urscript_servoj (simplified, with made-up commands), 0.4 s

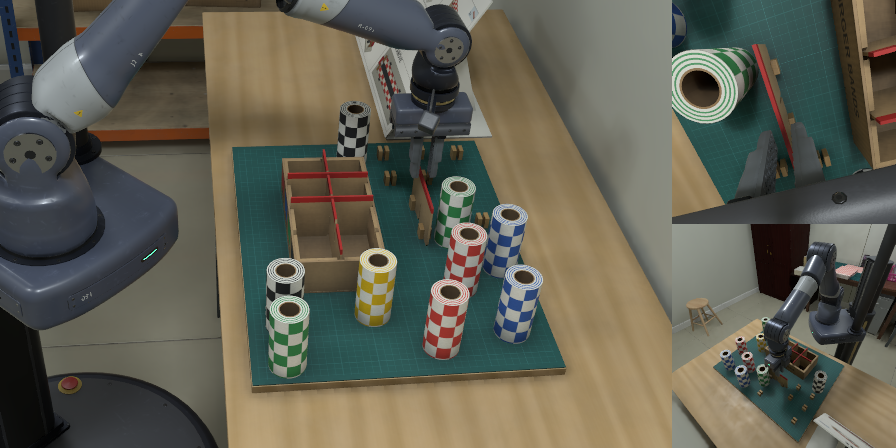R joints -50 49 63 0 68 94, 421 426 965, 0 0 -100, -70 -71 0, 16. Torso joints 528. Base. Camera 1031 -662 1861, -44 63 -63, 79 61 6
servoj([-0.8664, 0.8582, 1.0982, 0.0011, 1.1810, 1.6450])
rq_move(218)
set_torso([0.528])
set_base([0.000, 0.000, 0.0000])

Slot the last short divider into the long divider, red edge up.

servoj([-0.8659, 0.9028, 1.1224, 0.0010, 1.1130, 1.6534])
set_base([0.000, 0.000, 0.0002])
